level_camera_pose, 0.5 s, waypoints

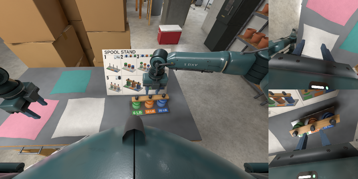R 96 439 345, 0 100 1, 100 0 0, 42. L -415 404 219, 0 100 -1, -10 1 99, 56. Base. Head 0 50. Camera 1389, 0 77 64, 100 0 0
R524610336500600501600500500042 L396601305500600499490501599056 B500500500 E500500

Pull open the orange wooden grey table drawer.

R531603325500600501600500500042 E500499
